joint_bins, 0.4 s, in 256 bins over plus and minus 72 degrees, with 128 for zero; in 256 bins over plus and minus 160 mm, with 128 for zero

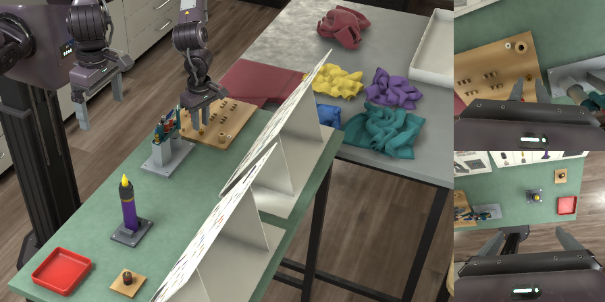R joints 164 36 -146 101 -84 51 128, 441 -289 328, 0 0 -100, 0 -100 0, 110. L joints 113 21 -123 100 -63 17 148, 474 88 51, 0 1 -100, -33 -94 -1, 25. Torso joints 751. Base. Camera 1134 -1083 1047, -34 69 -63, 90 44 0

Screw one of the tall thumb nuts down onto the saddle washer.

128 128 128 128 128 128 128 255 126 128 127 127 129 127 128 58 128 128 128 128
